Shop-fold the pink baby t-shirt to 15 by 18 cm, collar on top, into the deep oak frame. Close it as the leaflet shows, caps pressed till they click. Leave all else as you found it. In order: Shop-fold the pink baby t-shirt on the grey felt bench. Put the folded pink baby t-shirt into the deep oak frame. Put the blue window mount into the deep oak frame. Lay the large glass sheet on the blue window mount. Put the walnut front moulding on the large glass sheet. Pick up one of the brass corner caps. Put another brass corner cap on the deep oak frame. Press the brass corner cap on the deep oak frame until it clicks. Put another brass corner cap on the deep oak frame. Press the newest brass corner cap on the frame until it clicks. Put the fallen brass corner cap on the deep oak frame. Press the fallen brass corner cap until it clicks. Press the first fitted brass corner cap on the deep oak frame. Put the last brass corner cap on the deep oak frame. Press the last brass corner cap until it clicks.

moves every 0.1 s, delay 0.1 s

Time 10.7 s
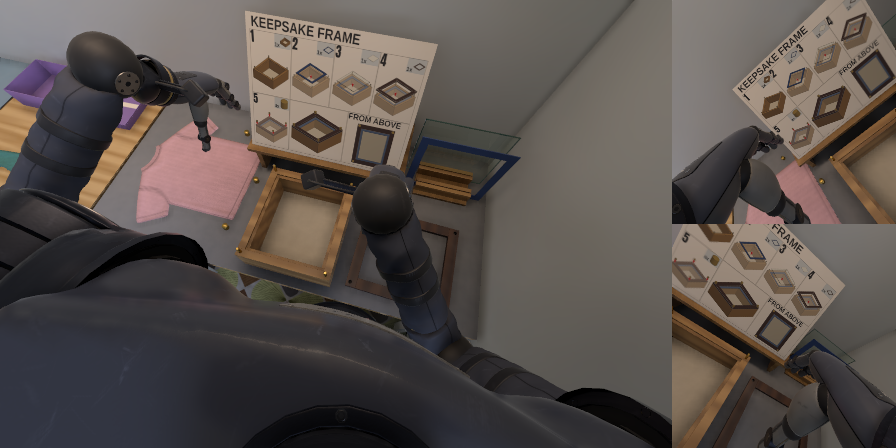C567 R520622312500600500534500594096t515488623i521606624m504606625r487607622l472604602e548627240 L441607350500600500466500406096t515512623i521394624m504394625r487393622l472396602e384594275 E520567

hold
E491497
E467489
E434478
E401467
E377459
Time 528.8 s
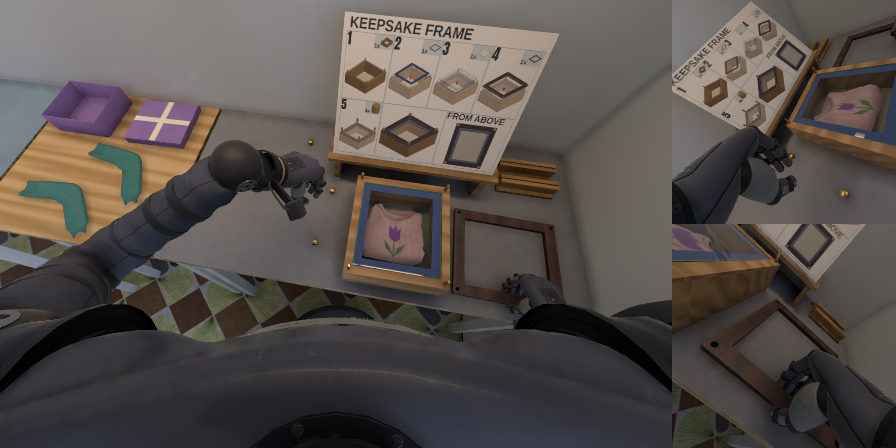C566 R607669274501600500511500599024t515525625i521565626m504564626r488562622l472566610e576602179 L486629322500600500429500429012t515467625i521440626m504440625r487439621l473437609e400608274 E500566

Rt503529489i499487495m500497497
Rt503531488i499485494m500494497r500496499
Rt503531488i499482494m500491497l500498500
Rr500495498l500497500
Ri500481494
hold
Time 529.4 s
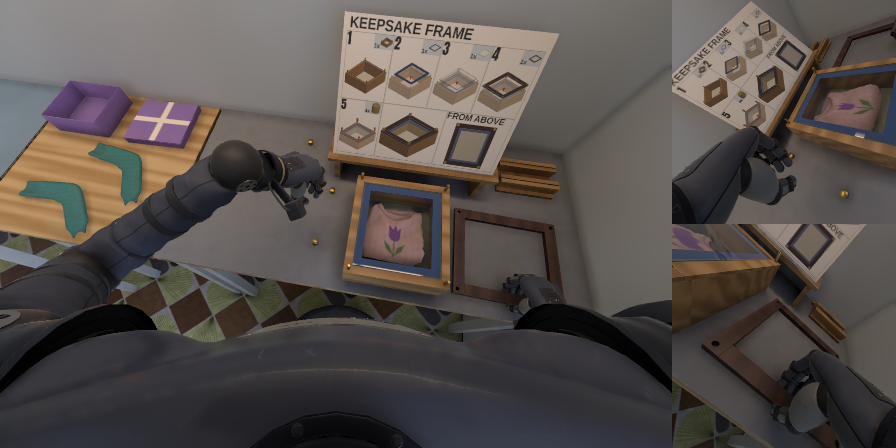C566 R607669274500600500511500599022t515528624i520565625m504564625r487562622l472561610e576602179 L486629322500600500429500429012t515467625i521440626m504440625r487439621l473437609e400608274 E500566

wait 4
R500499500
R500497500
R500494500
R500492499501500500500
R500491499502500500500
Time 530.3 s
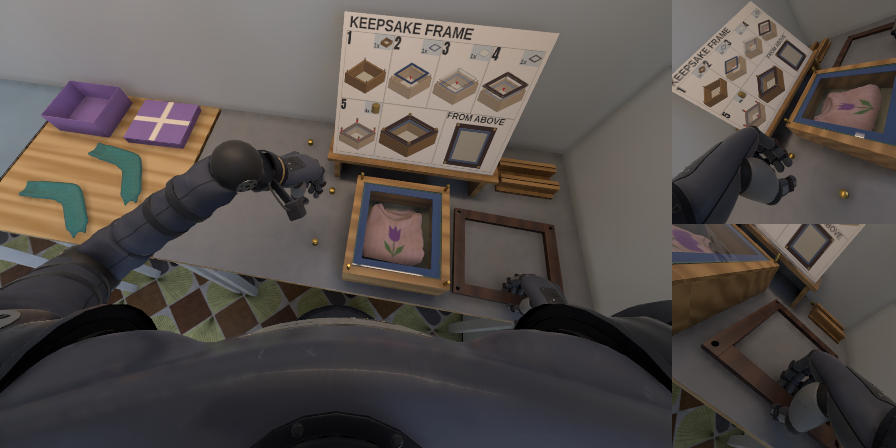C566 R607668273500600500511500599022t515528624i522565626m504564625r487562622l472560610e575602178 L486629322500600500429500429012t515467625i521440626m504440625r487439621l473437609e400607274 E500566

R500490500502500500500
R500490500502501500500t501530489r501496499
R500490500502501500500
R500491500502500499500
R500493500502500499500t501529489i498479492e497499498
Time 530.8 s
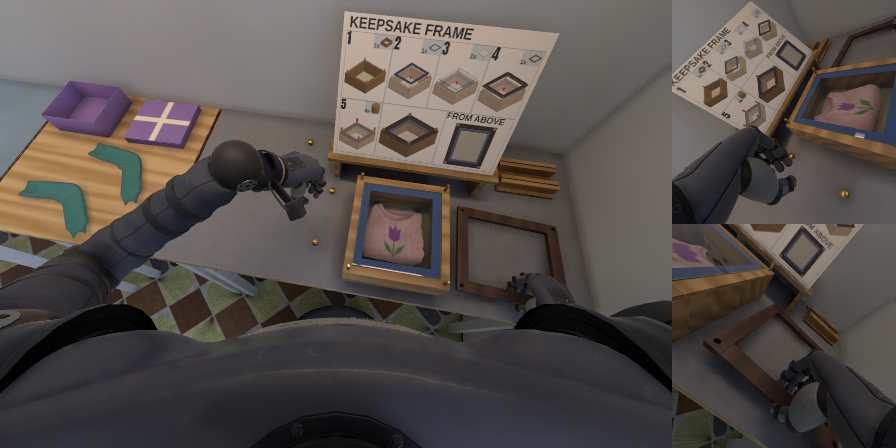C566 R607663273500600503512497599021t516529624i522566626m504565626r488562622l472560610e575600176 L486629322500600500429500429012t515467625i521440626m504440625r487439621l473437609e400608274 E500566

R500495500502500500500e497500499
R499496500
hold
R500499500
Rm501490495
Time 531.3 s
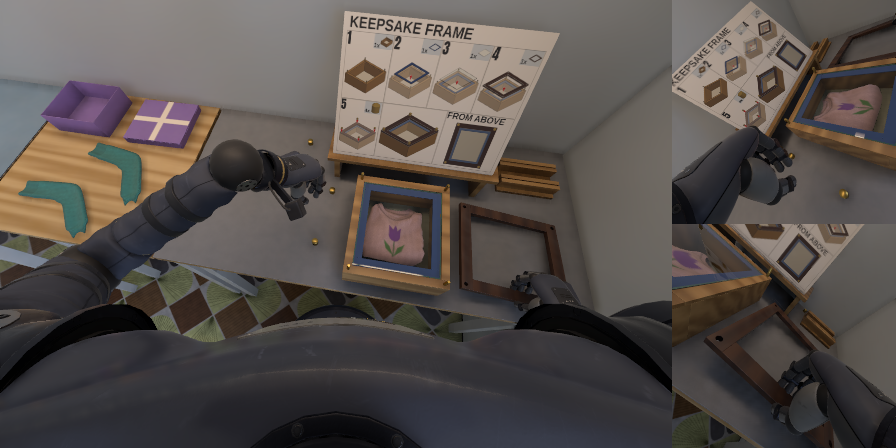C566 R607661273501600505511495599021t515529624i520566626m503565626r488561621l472560610e574599176 L486629322500600500429500429012t515467625i521440626m504440625r487439621l473437609e400607274 E500566

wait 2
R500501500
R500502500
R500504500500500500500
R499506501499500500500t501529489r500499500
R499507501
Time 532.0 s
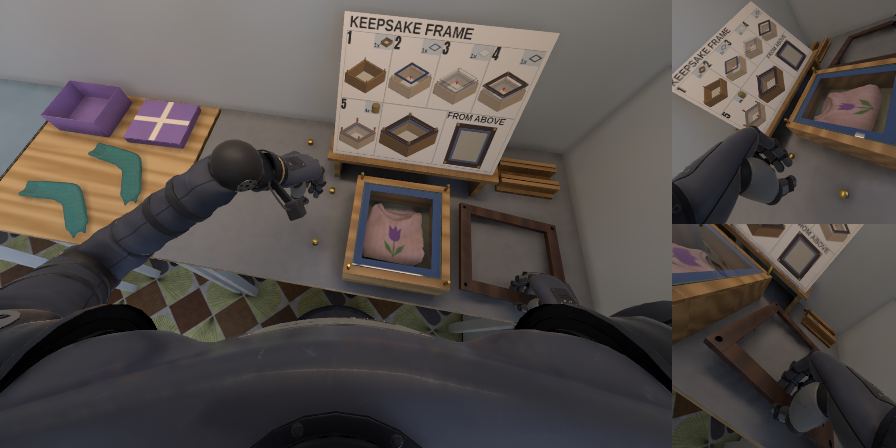C566 R607662273501600504511496599021t515529624i520566626m504565625r488560621l472560610e574599176 L486629322500600500429500429012t515467625i521440626m504440625r487439621l473437609e400607274 E500566

R500508500498500501500
R501509499
R500509500498500501500r500501501
R500507500498500501500
R500506500498500501500
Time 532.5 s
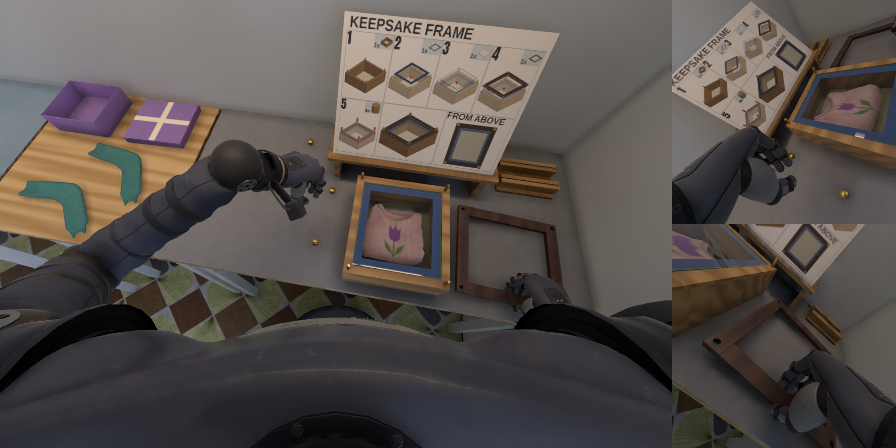C566 R607667274501600502511498599022t515527624i520564625m504564625r488560620l472560610e575601178 L486629322500600500429500429012t515467625i521440626m504440625r487439621l473437609e400607274 E500566

R500504500t501531488r500503502
R500503500
R500502500
hold
hold
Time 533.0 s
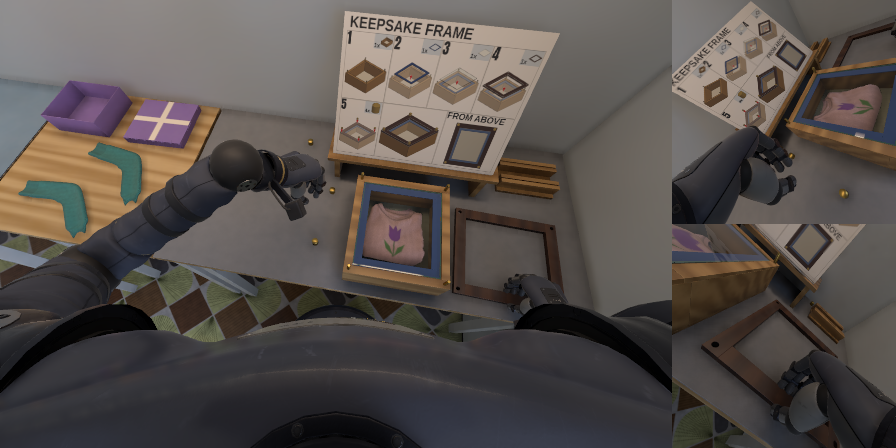C566 R607668273501600501511499599022t515527624i519564625m504564625r488560620l472560610e575602178 L486629322500600500429500429012t515467625i521440626m504440625r487439621l473437609e400607274 E500566

R500500500499500501500t500524492i501485495m500494498
Rt500508498i500495499m500498499r500501501
Rt500499500i500501500m500501500r500501500l500501500
Rt500498500i499502500m500502500r500502500l500503500
Rt500497500i499503500m500503500r500504500l500504500
Rt500496500i500504500m500504500r500505501l500505500
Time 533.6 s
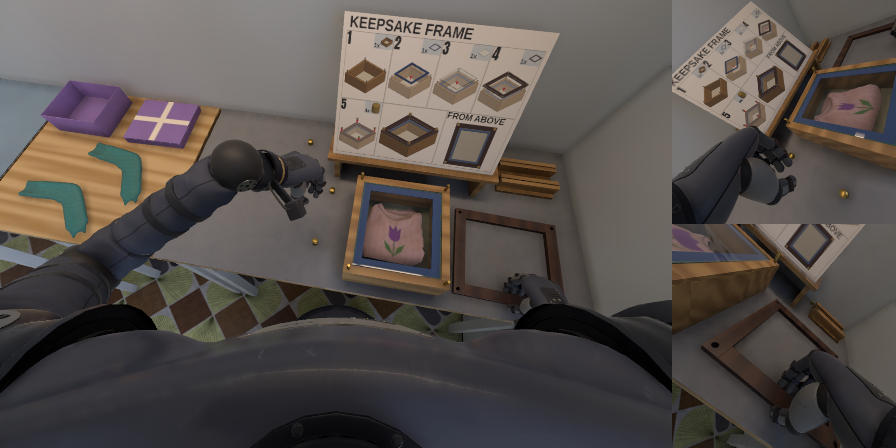C566 R607668273501600500511500599026t515525625i519567626m504566625r488561620l472562610e575602179 L486629322500600500429500429012t515467625i521440626m504440625r487439621l473437609e400607274 E500566

Rt500492500i501508500m500508500r500512501l500510500
Rt500495500i501506500r500510501l501510500
Ri501504500r500508501l500510500
hold
Rt500501500m500501500
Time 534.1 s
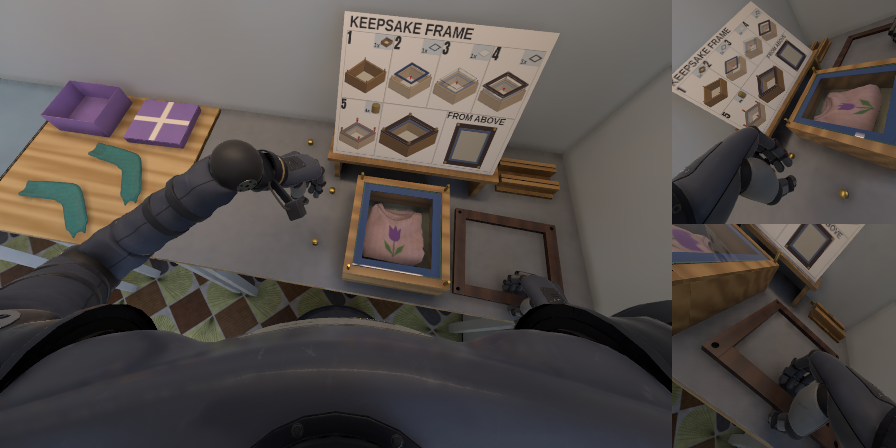C566 R607668273500600500511500599041t515518625i520574626m504574625r488574621l473575610e575602179 L486629322500600500429500429012t515467625i521440626m504440625r487439621l473437609e400607274 E500566

hold
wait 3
R500498500
R500497500
R500496500
R500496500r500501500
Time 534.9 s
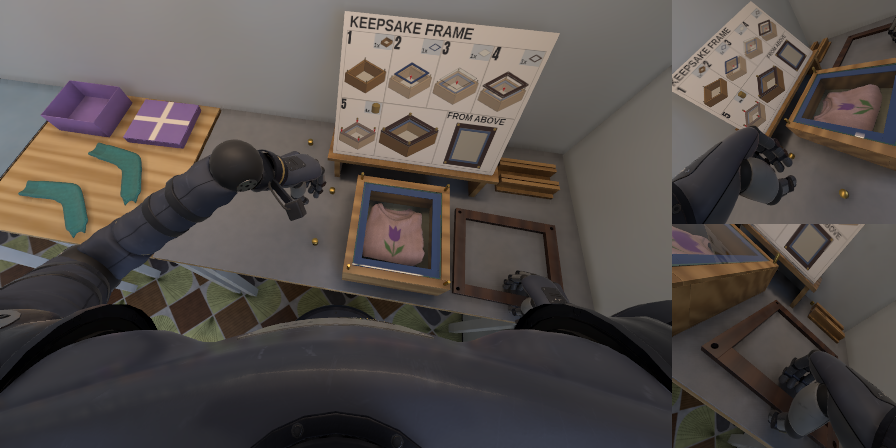C566 R607667273500600500511500599040t515519625i520574626m504574625r488574621l472577610e575602178 L486629322500600500429500429012t515467625i521440626m504440625r487439621l473437609e400607274 E500566

R500497500
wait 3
Rt500499500i501501500
Rt500492501i501509501m500505501r500494498l500499499
Rt500481501i502519501m501515502r500478487l503485496
Rt500474499i502527499m502525501r502467467l506467481
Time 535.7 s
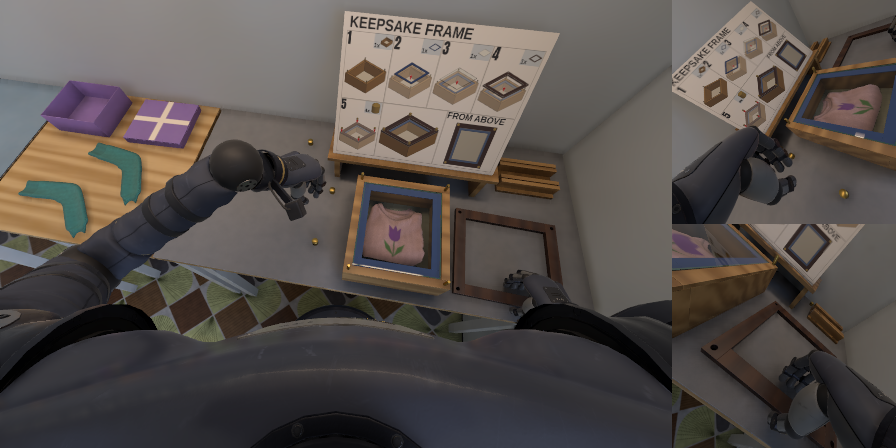C566 R607666273500600500511500599048t515515625i521580627m504577626r488571620l472576609e576602178 L486629322500600500429500429012t515467625i521440626m504440625r487439621l473437609e400607274 E500566

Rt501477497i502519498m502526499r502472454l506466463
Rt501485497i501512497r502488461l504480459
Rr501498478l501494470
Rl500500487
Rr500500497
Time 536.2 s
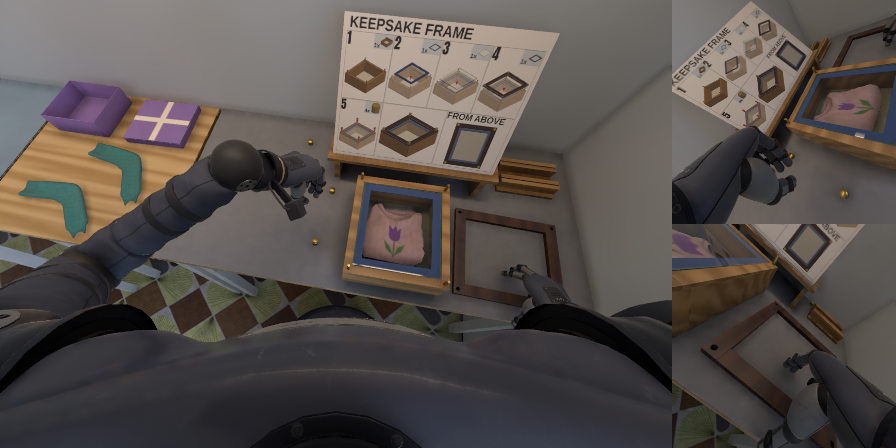C566 R607666273500600500511500599096t515488623i523605624m506606625r490540568l479539563e576602178 L486629322500600500429500429012t515467625i521440626m504440625r487439621l473437609e400607274 E500566

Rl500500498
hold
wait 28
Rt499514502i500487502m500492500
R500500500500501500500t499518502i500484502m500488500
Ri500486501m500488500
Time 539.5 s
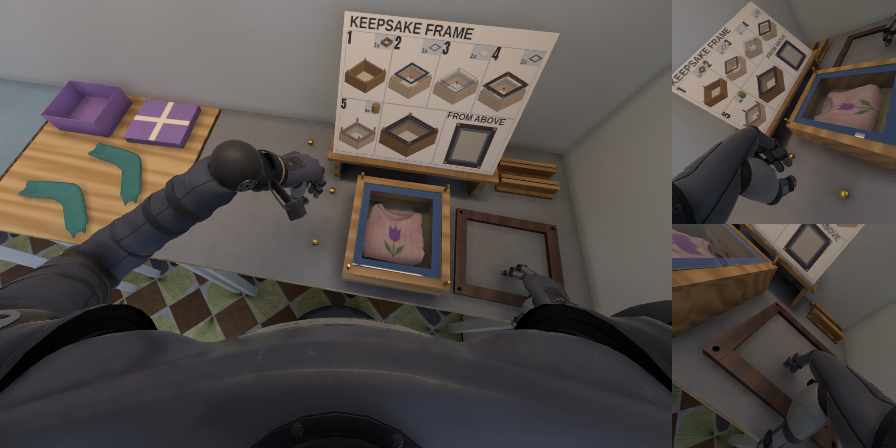C566 R607666273500600500511500599096t515490623i523603625m506604625r490540566l479539560e576602178 L486629322500600500429500429012t515467625i521440626m504440625r487439621l473437609e400607274 E500566

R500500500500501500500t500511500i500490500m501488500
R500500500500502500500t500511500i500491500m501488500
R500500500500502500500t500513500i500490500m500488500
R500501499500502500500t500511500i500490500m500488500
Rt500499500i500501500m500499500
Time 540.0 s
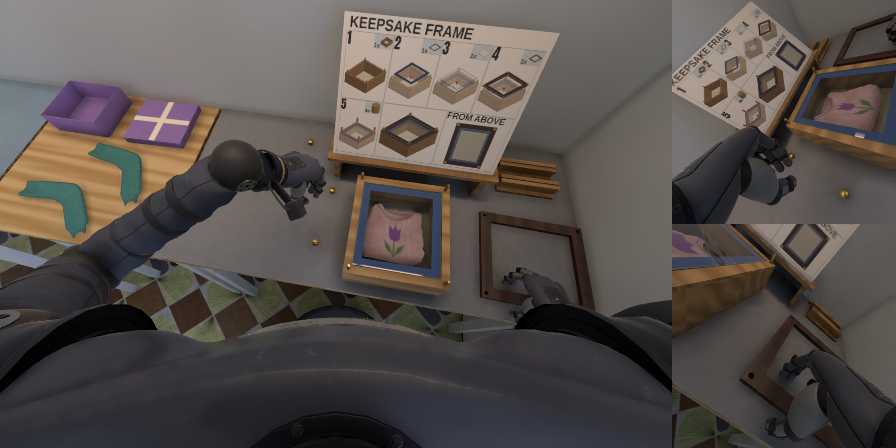C566 R607666273500600500514500599055t515513625i523582626m507584625r490540566l479539560e574603178 L486629322500600500429500429012t515467625i521440626m504440625r487439621l473437609e400607274 E500566

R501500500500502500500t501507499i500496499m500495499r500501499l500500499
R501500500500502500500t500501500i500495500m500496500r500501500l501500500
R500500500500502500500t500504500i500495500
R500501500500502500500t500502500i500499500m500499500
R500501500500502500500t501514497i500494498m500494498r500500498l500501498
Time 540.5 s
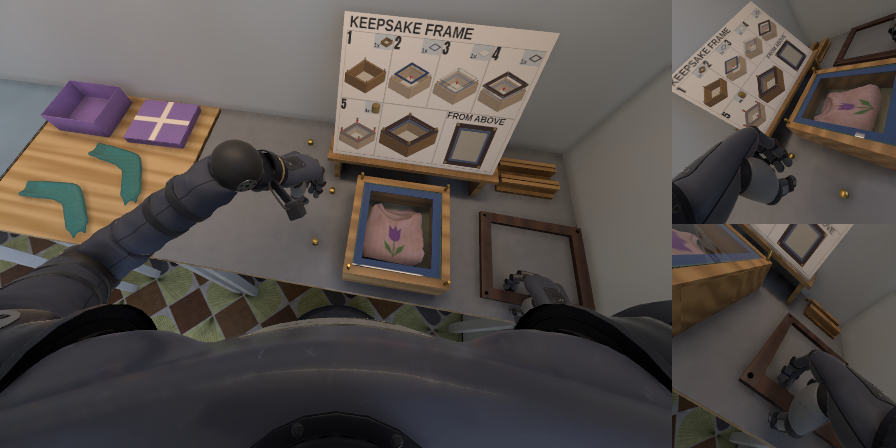C566 R607667273500600500517500598040t515519625i523574626m506575625r490540566l479539559e572603179 L486629322500600500429500429012t515467625i521440626m504440625r487439621l473437609e400607274 E500566

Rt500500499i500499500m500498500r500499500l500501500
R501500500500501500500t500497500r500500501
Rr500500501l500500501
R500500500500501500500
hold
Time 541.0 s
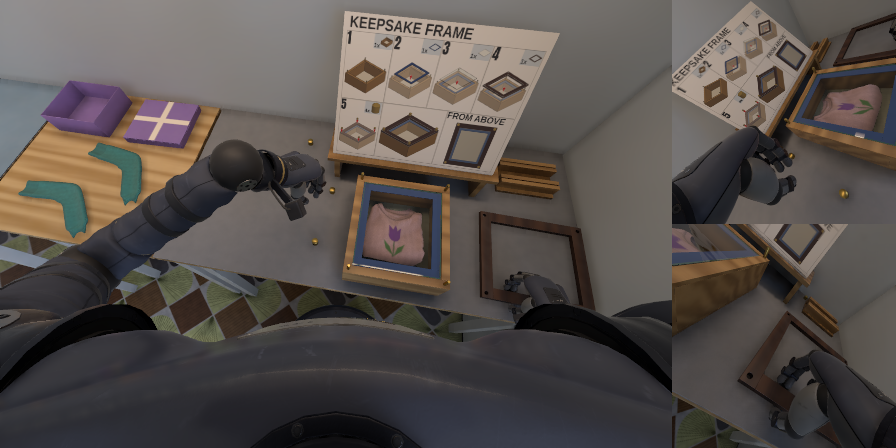C566 R608667273500600500520500598037t515521624i523573626m506573625r490540566l479540559e571604179 L486629322500600500429500429012t515467625i521440626m504440625r487439621l473437609e400607274 E500566

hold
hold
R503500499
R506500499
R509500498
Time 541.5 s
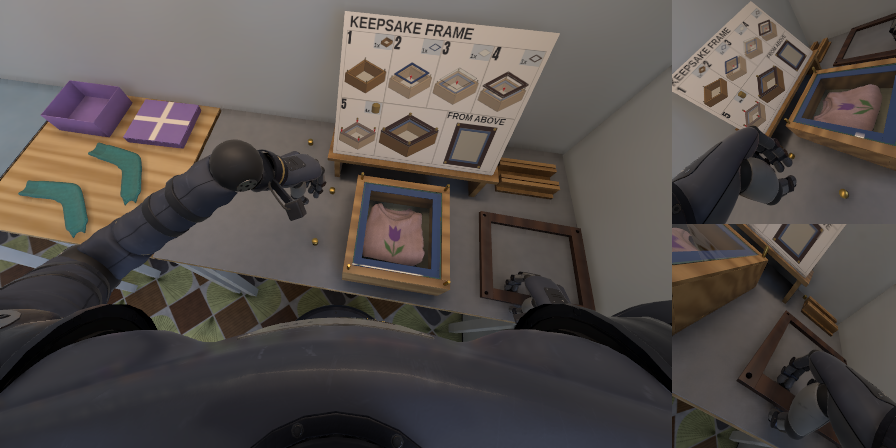C566 R608667273500600500520500598038t515521624i523573626m506573625r490540566l479540559e571604179 L486629322500600500429500429012t515467625i521440626m504440625r487439621l473437609e400607274 E500566

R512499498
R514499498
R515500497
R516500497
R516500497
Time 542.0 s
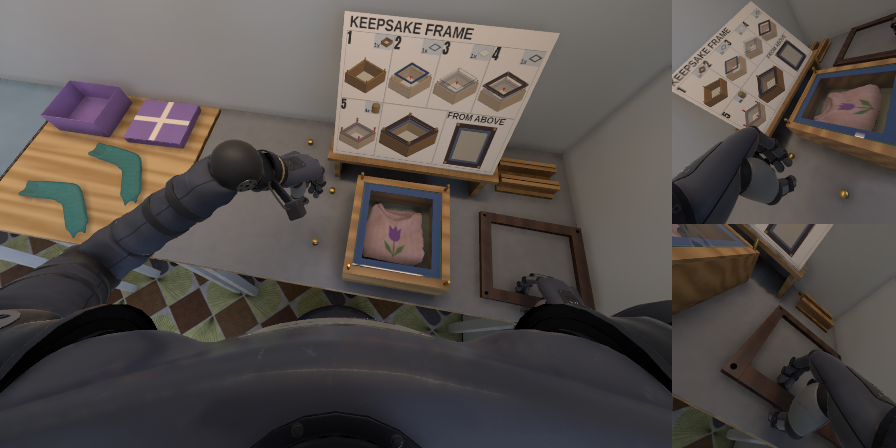C566 R615667272500600500520500598038t515521624i523573626m506573625r490540566l479540559e576602179 L486629322500600500429500429012t515467625i521440626m504440625r487439621l473437609e400607274 E500566

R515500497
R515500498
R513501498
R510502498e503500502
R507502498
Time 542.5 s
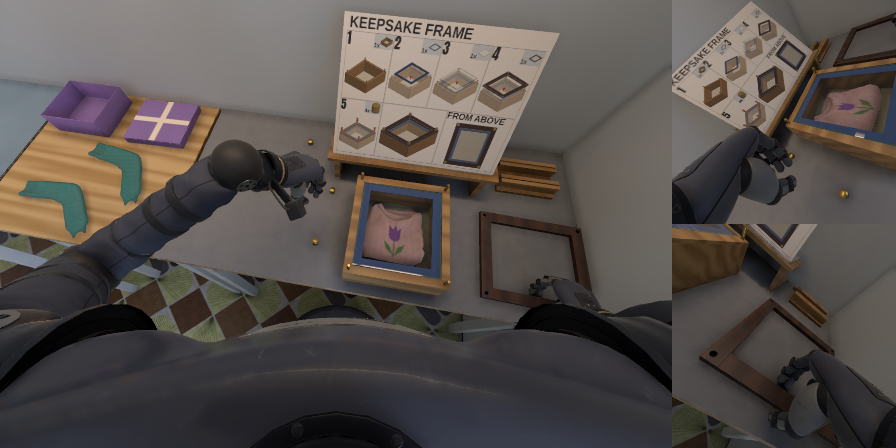C566 R623667270500600500520500598038t515521624i523573626m506573625r490540566l479540559e582600179 L486629322500600500429500429012t515467625i521440626m504440625r487439621l473437609e400607274 E500566

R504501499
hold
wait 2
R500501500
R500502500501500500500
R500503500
